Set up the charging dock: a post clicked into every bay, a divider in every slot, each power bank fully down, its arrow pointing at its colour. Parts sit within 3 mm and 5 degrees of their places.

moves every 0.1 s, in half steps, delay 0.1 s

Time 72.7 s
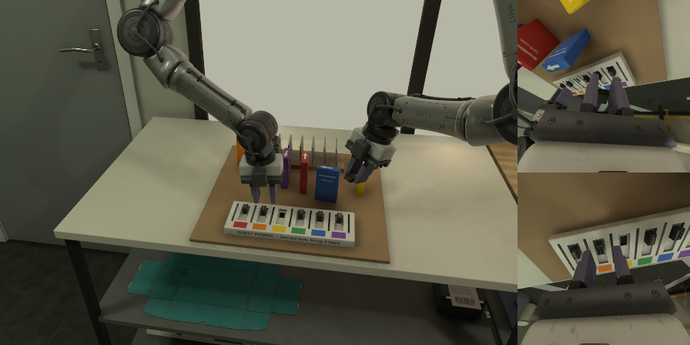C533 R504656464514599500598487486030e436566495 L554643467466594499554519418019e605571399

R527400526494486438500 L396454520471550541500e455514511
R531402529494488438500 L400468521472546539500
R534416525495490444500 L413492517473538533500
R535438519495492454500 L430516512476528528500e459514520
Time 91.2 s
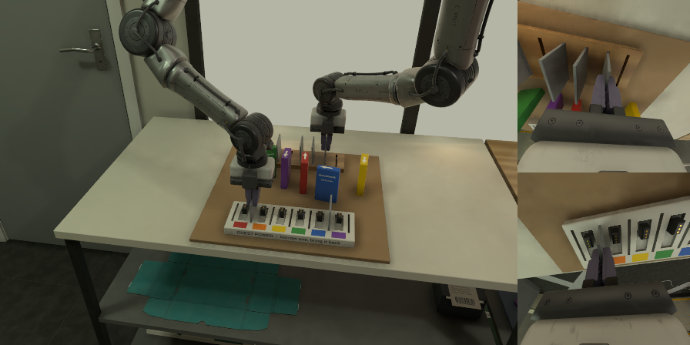C533 R496658461500600500599500483003e438569499 L548659528500600500599500483003e598584470

hold
R498506500500500500514 L502486500
R500502500 L500468498
L499438494
L495416483
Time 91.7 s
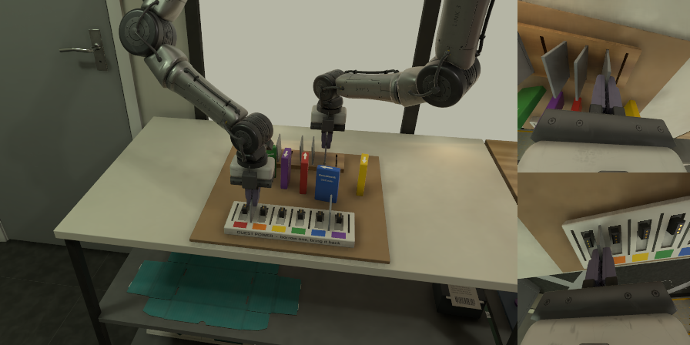C533 R496658461500600500599500483003e438569499 L548656528500600500599500483003e600584469

L490406459
R498496498500500500505 L484410429
R498482498 L477428402
R500468502 L472450386
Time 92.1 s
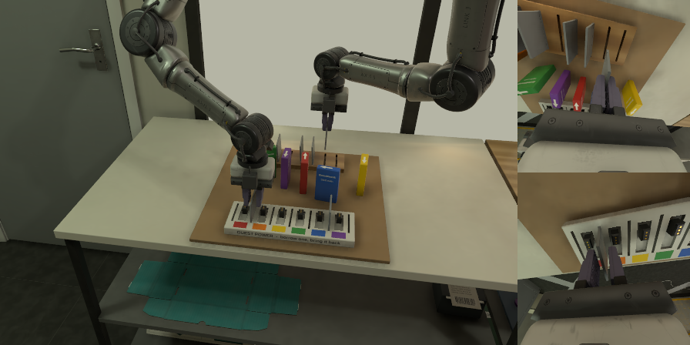C533 R496658461500600500599500483018e438569499 L546638520500600501599500483003e605584463

R502452523 L470470378
R504442550 L468484375
R510450590 L467492373
R517466620 L468498375
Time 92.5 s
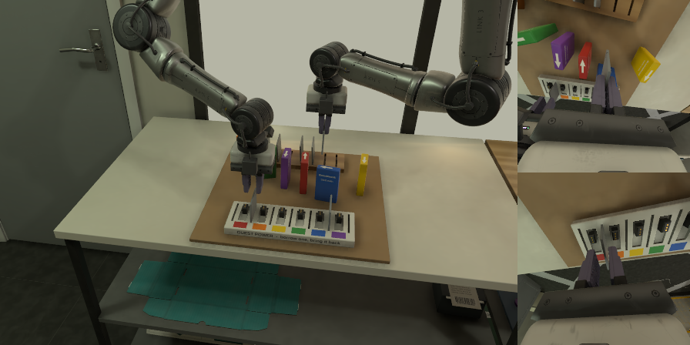C533 R496649465500600500599500483018e433566502 L540630496500600501599500483003e606585447

R519482637 L470506376
R519490640 L472518378
R517494638 L470540384
R517496638 L475562399
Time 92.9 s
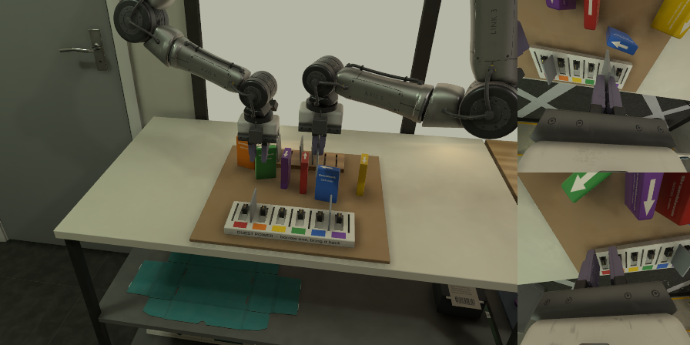C533 R500644491500600500599500483018e430565519 L534631470500600501599500483003e606584431

R517502638 L482580427
R517508636 L489586455
R515518628 L496570481
R512528611 L499546494
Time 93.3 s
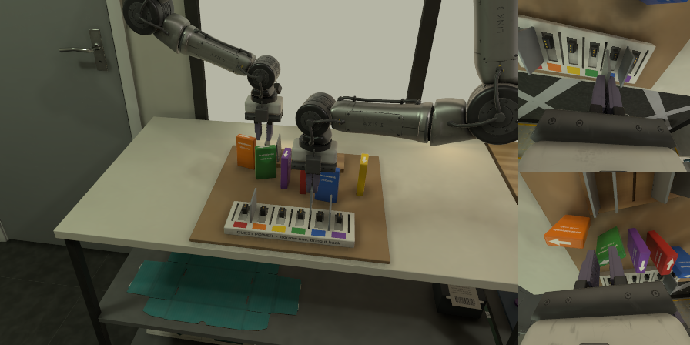C533 R503644519500600500599500483018e432563536 L530646454500600500599500483003e603582423

R508534571 L500522500
R505532534
R501522506
hold
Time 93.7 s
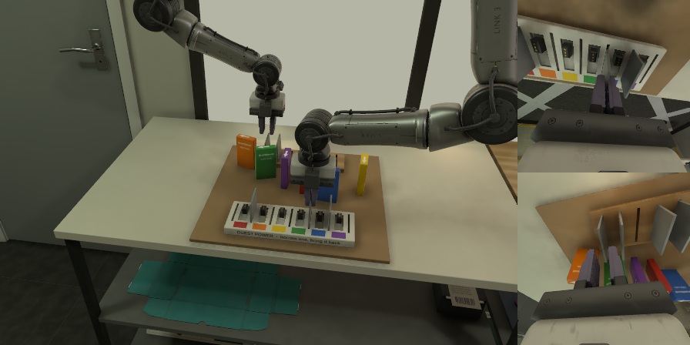C533 R505650535500600500599500483018e435563544 L530653453500600500599500483003e602582424

hold
hold
hold
hold
R500512500 L501502504
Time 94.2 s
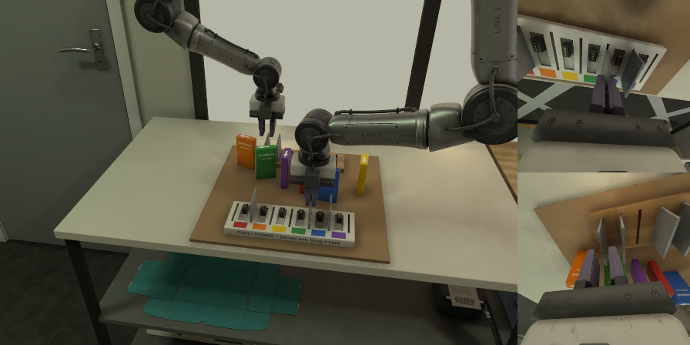C533 R505651535500600500599500483018e436563544 L530653453500600500599500483003e602582424

R498524498 L502504511
R500530498 L502504511
R502528498 L501506504
R506524499 L498508500
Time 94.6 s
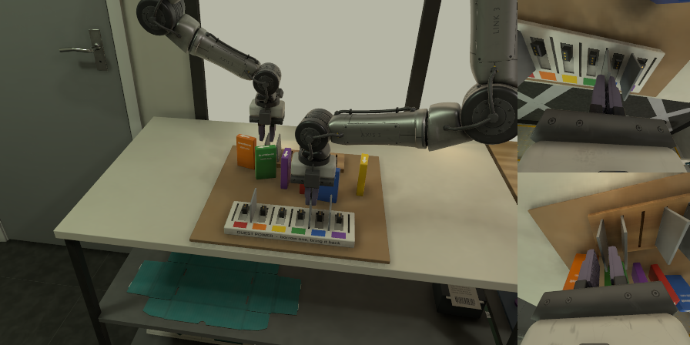C533 R505656535500600500599500483018e437565543 L530653455500600500599500483003e602583425

R508516500500500500482 L498510498
R506508499 L500508500
R502502500 L504504503
L502506502
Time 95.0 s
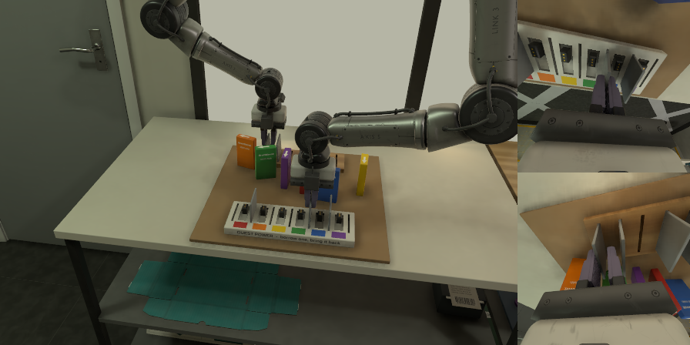C533 R507659535500600500599500483010e439567542 L530655455500600500599500483003e601583425

L500508500
L500508500
hold
hold
L500508500
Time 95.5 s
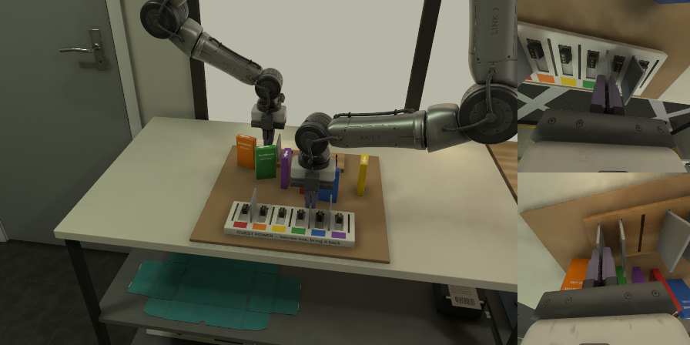C533 R506659535500600500599500483003e439567542 L530655455500600500599500483003e601583425

L500514500
L500520500
L500522500
hold
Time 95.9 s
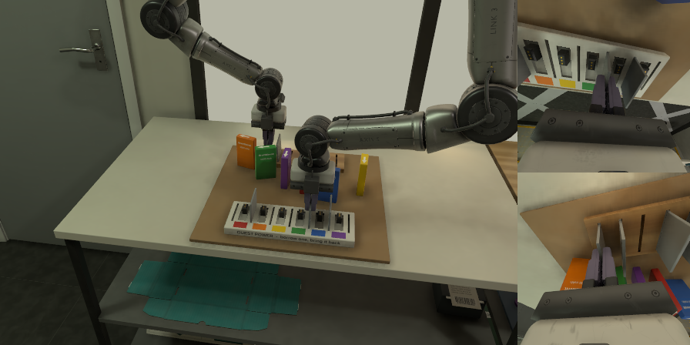C533 R506659535500600500599500483003e439567542 L530658455500600500599500483003e601583425

hold
hold
R500486500 L500506500500500500514
R500466500 L500502500
R499436496 L500500500
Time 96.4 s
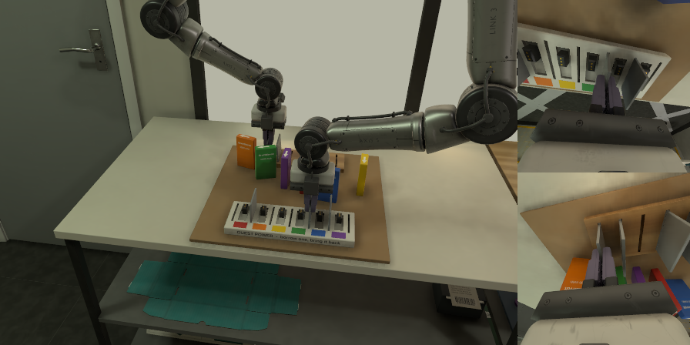C533 R506658535499600500599501483003e439567542 L530658455500600500599500483003e600583426

R496410487
R489396465
R480398439 L500498500
R474418409 L500484498
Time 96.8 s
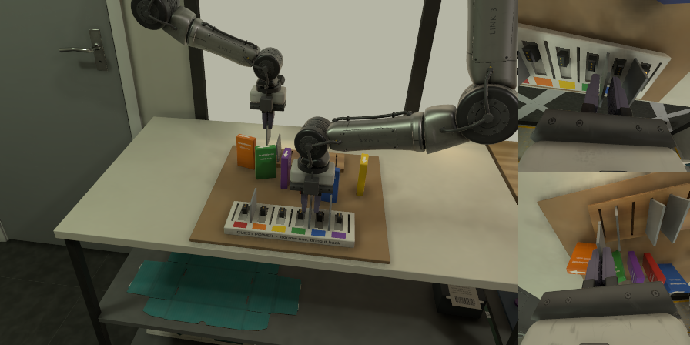C533 R506641532500600500599500483003e433561545 L530658455500600500599500483017e601583426

R467442389 L500468502
R464468376 L502448523
R462486374e475498422 L506440550
R462500374 L512448590
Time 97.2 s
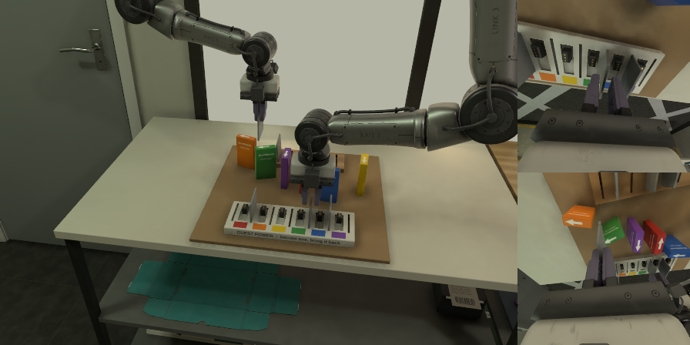C533 R499628511500600500599500483003e426557536 L530652456500600500599500483017e602583425

R463506372 L515466619
R462514374 L515480638
R464524376 L515490638
R467546383 L517494636
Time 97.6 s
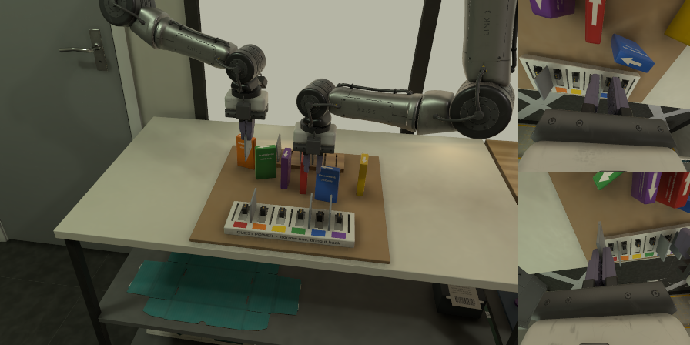C533 R492629485500600500599500483003e422557519 L533644478500600500599500483017e602585437

R470564396 L517498638
R479582424 L517502638
R485588452 L515508638
R492572478 L515518626
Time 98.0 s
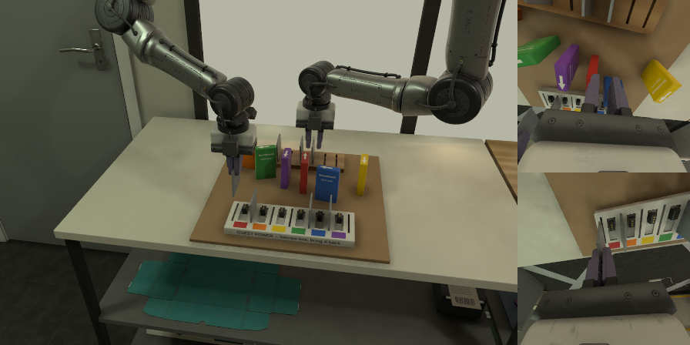C533 R485641464500600500599500483003e425559506 L536643507500600500599500483017e599586456

R497546493 L513528607
R498522500 L508534569
L503532533
L502522509
